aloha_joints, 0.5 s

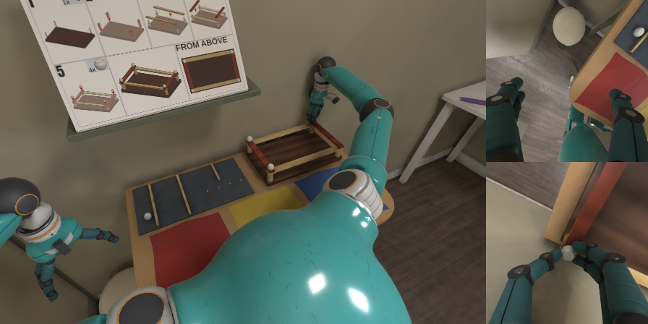R joints 84 89 -50 57 -89 94 61, 530 -609 99, 3 -2 -100, -33 95 -3, 14, tips 0 -16 145, 12 16 146, -12 15 147. L joints 104 114 -55 134 -61 94 -20, 332 330 184, 0 -1 -100, 34 -94 1, 126, tips 0 75 145, 12 -74 147, -12 -74 147. Torso joints 379. Base. Camera -74 147 719, 61 -38 -69, -55 -84 -3
[1.823, 1.992, -0.952, 2.343, -1.071, 1.639, -0.354, 1.00, 0.000, 0.075, 0.145, 0.012, -0.074, 0.147, -0.012, -0.074, 0.147, 1.470, 1.560, -0.867, 0.988, -1.551, 1.642, 1.057, 0.11, 0.000, -0.016, 0.145, 0.012, 0.016, 0.146, -0.012, 0.015, 0.147, 0.379, 0.000, 0.000, 0.000]

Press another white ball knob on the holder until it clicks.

[1.823, 1.994, -0.952, 2.343, -1.071, 1.638, -0.355, 1.00, 0.000, 0.075, 0.145, 0.012, -0.074, 0.147, -0.012, -0.074, 0.147, 1.478, 1.561, -0.865, 0.988, -1.554, 1.651, 1.057, 0.00, 0.000, -0.016, 0.145, 0.012, 0.015, 0.146, -0.012, 0.014, 0.147, 0.379, 0.000, 0.000, 0.000]
